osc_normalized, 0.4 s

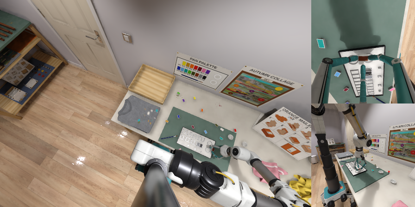R 256 -397 861, 4 24 -97, -78 62 12, 28, tips 0 -22 200, 20 11 199, -14 8 198. Base. Camera 22 9 2038, 33 15 -93, 40 -92 -1

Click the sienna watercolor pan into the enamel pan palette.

[-0.016, 0.573, -0.015, -0.003, 0.001, 0.139, 0.86, 0.000, 0.000, 0.000, 0.000, 0.000, 0.000, 0.000, 0.000, 0.000, 0.000, 0.000, 0.000]
